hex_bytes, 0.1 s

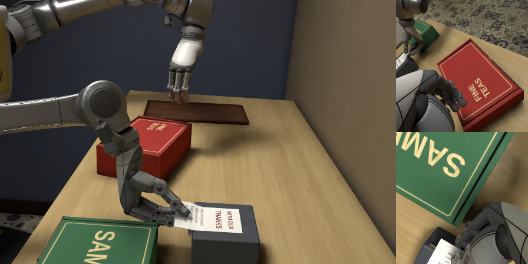R -8 393 646, 91 36 -18, -37 93 -1, 0, tips 17 43 134, 24 56 135, 6 55 135, -11 53 132. L -28 313 1154, 7 97 24, 27 -24 93, 59, tips 12 -13 134, 24 -88 135, 7 -89 135, -11 -89 131. Base. Camera 473, 2 35 94, 100 -6 0

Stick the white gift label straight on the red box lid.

8057DC7EE800800800FFF8008008008008008008008008008008008008008008008008008006E5800800800800800800800800800800800800800800800
